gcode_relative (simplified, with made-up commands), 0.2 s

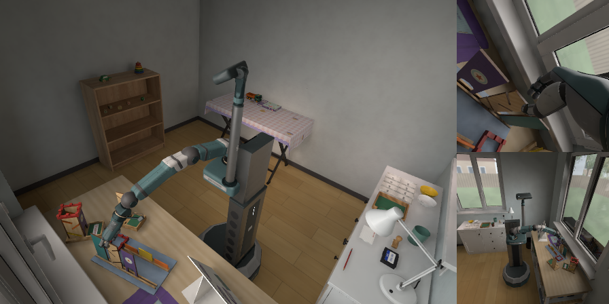R 148 795 222, 28 8 -96, -26 97 1, 24, tips 15 27 125, 22 66 125, 4 66 125. Base. Camera -683 1052 1284, 49 -66 -56, -77 -64 8

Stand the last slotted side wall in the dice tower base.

G91 G1 X0.2 Y-0.3 Z-4.1 A0.0 B0.0 C0.0 S23.7
